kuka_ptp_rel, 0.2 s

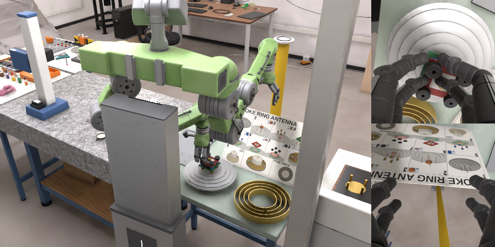R joints 2 25 87 2 117 151 26, 589 -214 345, 0 0 -100, 0 100 0, 100, tips 18 -58 146, 18 58 147, -18 58 147, -18 -58 147. L joints -47 -38 71 77 56 -143 -65, 298 -33 126, 0 0 -100, 98 21 0, 10, tips 19 13 146, 18 -14 147, -18 -13 147, -18 11 146. Torso joints 836. Base. Camera -971 -641 1139, 76 41 -50, 47 -88 -2

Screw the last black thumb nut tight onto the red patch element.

R: GRIP(100.4)
L: PTP_REL {A1 0.09, A2 -3.03, A3 4.62, A4 -3.36, A5 -3.08, A6 4.36, A7 22.17}
L: GRIP(10.7)
L: SET_ring({ring_x 0.0, ring_y 1.5, ring_z 0.5})
